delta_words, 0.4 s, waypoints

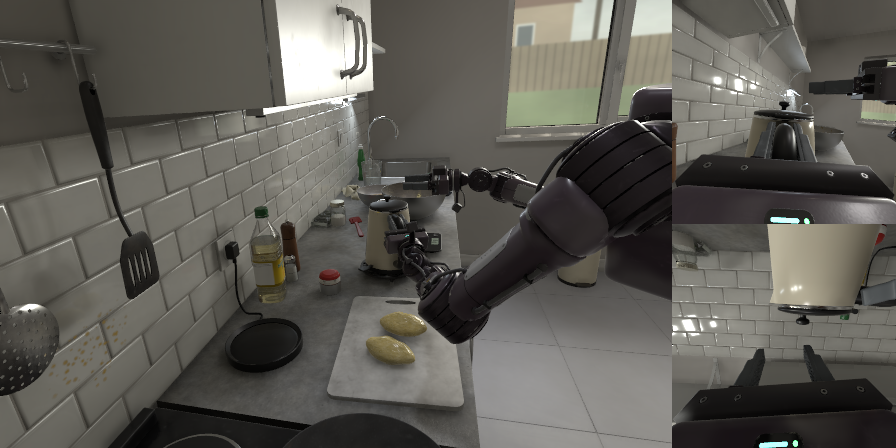R 203 295 1183, -96 4 26, -25 12 -96, 55. L 149 377 1080, -14 -32 94, 99 0 15, 24. Camera 1483, -2 33 94, 100 7 0

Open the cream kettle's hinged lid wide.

R right 2 down 10 near 19 tipnear 8 ccw 7 tipright 9 L up 1 near 1 tipaway 1 close 24
